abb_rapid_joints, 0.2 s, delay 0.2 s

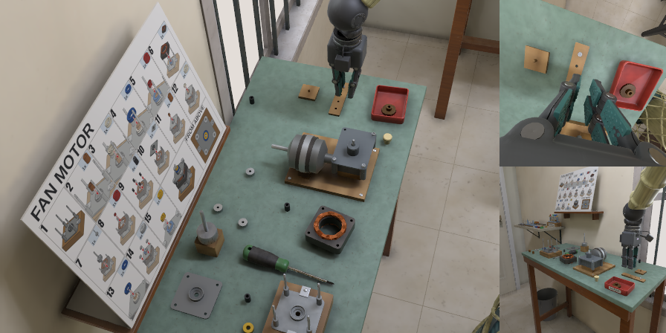R joints 115 45 39 105 -78 -54 -42, 715 -297 75, -1 1 -100, -100 -1 1, 18. Torso joints 718. Camera 446 786 1278, 27 -53 -80, -93 -34 -9
MoveAbsJ [114.9,44.6,38.5,105.2,-78.4,-54.4,-42.2], vmax, fine, tool0;
g_MoveTo 17.7;
Set_torso [717.8];

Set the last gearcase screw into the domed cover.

MoveAbsJ [110.6,44.8,38.1,100.2,-79.5,-51.9,-45.2], vmax, fine, tool0;
